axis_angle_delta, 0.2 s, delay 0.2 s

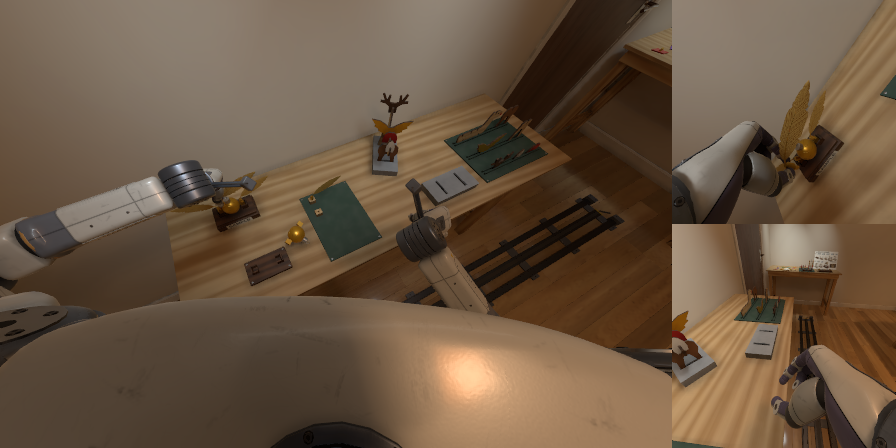R 449 -212 169, 53 17 -83, 31 -95 0, 9, tips 15 29 123, 16 64 124, 6 43 74, -10 40 65, -21 39 59. L 450 344 197, -6 22 -97, -96 -28 -1, 0, tips 15 -36 124, 16 -58 125, 7 -45 63, -10 -43 56, -22 -41 51. Base. Head 3 62. Camera 114 4 718, 47 3 -88, 5 -100 0

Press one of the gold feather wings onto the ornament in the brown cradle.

right position: -1.7 9.6 -2.9; rotation: 0.07 -0.13 0.99 13.8; gripper: 1.9; thumb: -0.1 -0.7 0.1; index: -0.1 0.6 0.1; middle: 0.0 0.0 0.1; ring: 0.0 0.0 0.0; little: 0.0 0.0 0.1
left position: 0.0 -0.1 0.0; rotation: 0.41 -0.91 0.02 0.1; thumb: 0.3 -1.1 -0.3; index: 0.2 1.1 -0.3; middle: 0.0 0.0 0.0; ring: 0.0 0.0 0.0; little: 0.0 0.0 0.0
base: 0.0 0.0 0.0
head: -0.1 -0.1
